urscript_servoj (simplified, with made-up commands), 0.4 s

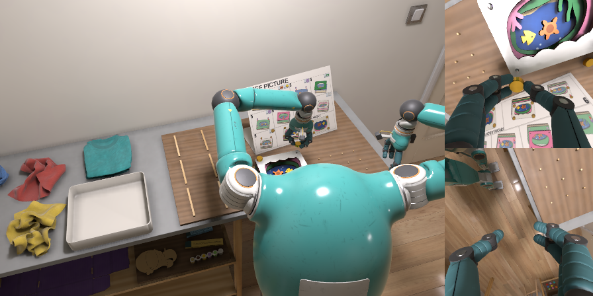R joints 83 105 -63 138 107 -83 62, 295 -316 187, -1 1 -100, 99 -13 -1, 49, tips 0 -34 145, 12 32 146, -12 32 146. L joints 108 36 -86 97 -88 78 165, 454 -8 135, 12 1 -99, 15 99 3, 16, tips 0 15 145, 12 -17 147, -12 -18 147. Torso joints 469. Base. Camera -611 252 1174, 71 3 -71, 1 -100 -4
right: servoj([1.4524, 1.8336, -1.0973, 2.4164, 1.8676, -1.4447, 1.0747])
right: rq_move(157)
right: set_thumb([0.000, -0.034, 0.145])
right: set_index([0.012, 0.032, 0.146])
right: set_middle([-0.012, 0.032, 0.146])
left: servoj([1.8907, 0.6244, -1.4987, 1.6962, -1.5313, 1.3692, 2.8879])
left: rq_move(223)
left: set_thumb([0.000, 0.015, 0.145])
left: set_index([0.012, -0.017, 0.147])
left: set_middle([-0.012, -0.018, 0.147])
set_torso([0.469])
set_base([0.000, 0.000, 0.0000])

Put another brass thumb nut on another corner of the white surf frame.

right: servoj([1.4521, 1.8322, -1.0975, 2.4163, 1.8670, -1.4449, 1.0759])
right: rq_move(156)
right: set_index([0.012, 0.031, 0.147])
left: servoj([1.8741, 0.6369, -1.4966, 1.7122, -1.5395, 1.3493, 2.8896])
left: rq_move(252)
left: set_thumb([0.000, 0.003, 0.140])
left: set_index([0.012, -0.007, 0.143])
left: set_middle([-0.012, -0.009, 0.144])
set_base([0.000, 0.000, -0.0002])
